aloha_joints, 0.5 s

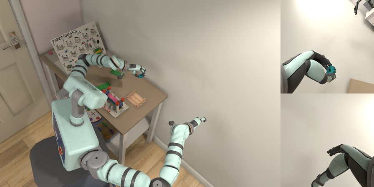R joints 107 81 -84 105 -140 50 -130, 647 -236 314, 47 7 -88, 87 13 48, 81, tips 13 -10 103, 18 89 104, 3 90 105. L joints 60 73 -17 128 81 -86 70, 528 213 316, 45 -11 -89, -85 27 -46, 20, tips 13 -22 104, 20 -54 105, 6 -55 105. Torso joints 196. Base. Camera -1 -627 1363, 34 53 -78, 89 -44 9
[1.046, 1.278, -0.291, 2.232, 1.415, -1.508, 1.225, 0.24, 0.013, -0.022, 0.104, 0.020, -0.054, 0.105, 0.006, -0.055, 0.105, 1.863, 1.408, -1.458, 1.827, -2.438, 0.879, -2.275, 1.00, 0.013, -0.010, 0.103, 0.018, 0.089, 0.104, 0.003, 0.090, 0.105, 0.196, 0.000, 0.000, 0.000]

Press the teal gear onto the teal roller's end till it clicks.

[1.420, 1.134, -0.695, 2.171, 1.571, -1.957, 1.423, 0.06, 0.015, -0.038, 0.100, 0.019, -0.046, 0.103, 0.005, -0.047, 0.102, 1.864, 1.409, -1.458, 1.830, -2.439, 0.880, -2.274, 1.00, 0.013, -0.010, 0.103, 0.018, 0.089, 0.104, 0.003, 0.090, 0.105, 0.196, 0.000, 0.000, 0.000]
